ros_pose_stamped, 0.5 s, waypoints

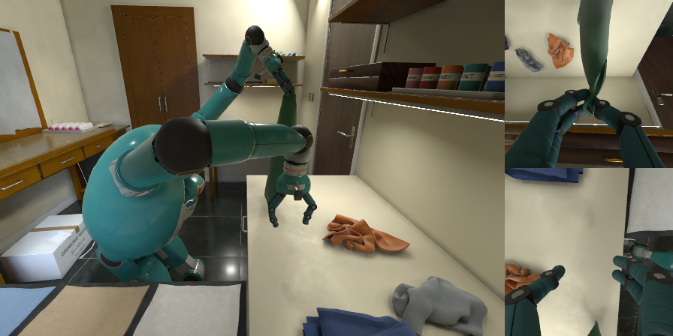R 504 -214 978, 0 0 -100, -99 -11 0, 69, tips 0 -44 145, 12 43 147, -12 42 147. L 507 174 1311, 60 0 -80, -1 100 -1, 0, tips 0 6 146, 12 -6 147, -12 -4 147. Base. Camera 432 -778 1347, -6 93 -36, 100 7 1
right_pose: {position: {x: 0.5037, y: -0.2143, z: 0.9776}, orientation: {x: 0.744, y: -0.668, z: -0.002, w: 0.001}}
right_gripper: {position: 0.0695}
right_thumb: {thumb_x: 0.0000, thumb_y: -0.0439, thumb_z: 0.1455}
right_index: {index_x: 0.0115, index_y: 0.0430, index_z: 0.1470}
right_middle: {middle_x: -0.0115, middle_y: 0.0424, middle_z: 0.1470}
left_pose: {position: {x: 0.5069, y: 0.1740, z: 1.3107}, orientation: {x: -0.006, y: 0.949, z: -0.004, w: 0.315}}
left_gripper: {position: 0.0000}
left_thumb: {thumb_x: 0.0000, thumb_y: 0.0057, thumb_z: 0.1461}
left_index: {index_x: 0.0115, index_y: -0.0064, index_z: 0.1474}
left_middle: {middle_x: -0.0115, middle_y: -0.0035, middle_z: 0.1466}
base: {forward: 0.0000, left: 0.0000, turn_left: 0.000}

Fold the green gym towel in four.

right_pose: {position: {x: 0.5037, y: -0.2143, z: 0.9774}, orientation: {x: 0.744, y: -0.668, z: -0.002, w: 0.001}}
right_gripper: {position: 0.0700}
right_thumb: {thumb_x: 0.0000, thumb_y: -0.0442, thumb_z: 0.1455}
right_index: {index_x: 0.0115, index_y: 0.0434, index_z: 0.1470}
right_middle: {middle_x: -0.0115, middle_y: 0.0428, middle_z: 0.1470}
left_pose: {position: {x: 0.5074, y: 0.1741, z: 1.3110}, orientation: {x: 0.124, y: 0.941, z: 0.024, w: 0.314}}
left_thumb: {thumb_x: 0.0000, thumb_y: -0.0242, thumb_z: 0.1257}
left_index: {index_x: 0.0115, index_y: 0.0190, index_z: 0.1328}
left_middle: {middle_x: -0.0115, middle_y: 0.0196, middle_z: 0.1331}
base: {forward: 0.0000, left: -0.0003, turn_left: 0.000}
